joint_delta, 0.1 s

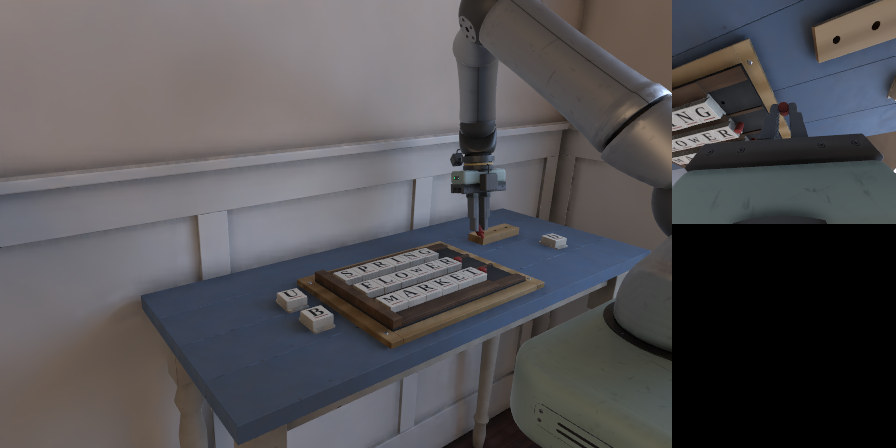R joints -5 53 -44 92 35 63 -37, 519 -216 871, -19 5 -98, -22 -98 -1, 14. Torso joints 522. Base. Camera -154 639 1212, 78 -55 -31, -57 -82 1

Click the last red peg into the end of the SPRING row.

R509413572605510332274486 B500500500
